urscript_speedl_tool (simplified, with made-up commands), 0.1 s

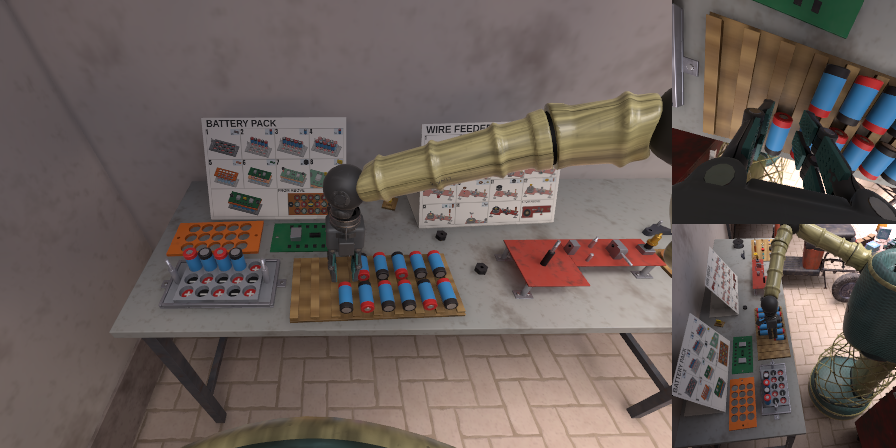R 19 589 472, 1 100 -5, 100 0 5, 36. Base. Camera 667, 0 69 73, 100 0 0

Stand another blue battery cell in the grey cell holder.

speedl(in_tool([0.002, 0.002, 0.027, 0.00, 0.00, 0.00]), a=5)
rq_move(173)
set_base([0.000, 0.000, 0.00])
